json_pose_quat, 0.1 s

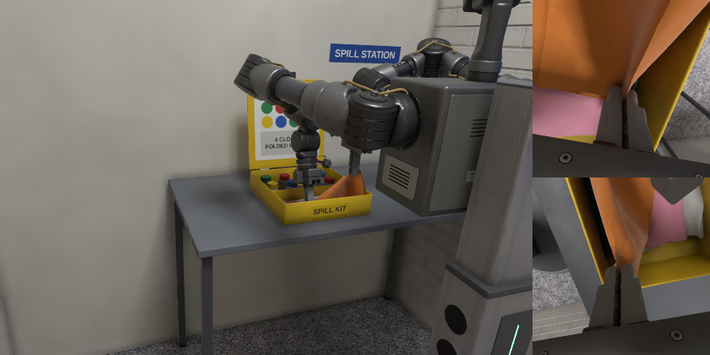R 429 54 947, 0 0 -100, 100 4 0, 3. L 413 208 843, -31 -1 -95, -95 -3 31, 3. Base. Camera -639 727 1340, 89 -31 -33, -31 -95 4
{"right": {"position": [0.429, 0.054, 0.947], "rotation": [0.001, -0.694, -0.720, 0.000], "gripper": 0.003}, "left": {"position": [0.413, 0.208, 0.843], "rotation": [0.115, 0.710, -0.686, -0.110], "gripper": 0.003}, "base": [0.000, 0.000, 0.000]}

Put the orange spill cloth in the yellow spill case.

{"right": {"position": [0.430, 0.054, 0.948], "gripper": 0.005}, "left": {"position": [0.415, 0.210, 0.849], "rotation": [0.103, 0.712, -0.686, -0.110], "gripper": 0.005}}
